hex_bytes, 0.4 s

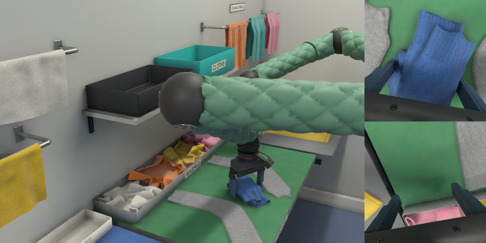R 249 582 1498, -8 100 4, -48 0 -88, 90. L 214 670 1140, 1 100 1, -87 2 -48, 104. Base. Camera 684, 0 34 94, 100 1 0

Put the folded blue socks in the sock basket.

8008008008008008002D78028048018057F47EB1B2800800800
